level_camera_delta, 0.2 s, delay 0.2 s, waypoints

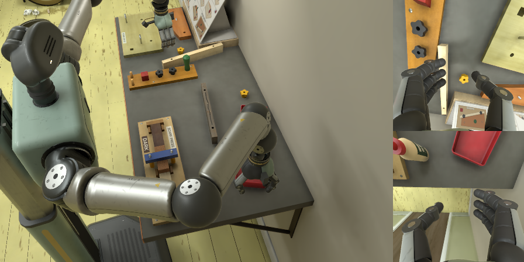R 133 973 599, -1 100 1, 95 1 30, 60, tips 0 -39 145, 23 38 147, 0 38 147, -23 38 147. L -194 1009 1422, -1 100 1, -40 -1 92, 50, tips 0 35 145, 23 -33 146, 0 -33 147, -23 -33 146. Base. Camera 1132, -4 76 65, 100 5 0

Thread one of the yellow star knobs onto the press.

R499499500501500500501t500499500m500500500r500500500 L499500501499500500501t500500500i500500500m500500500r500500500 B567528500
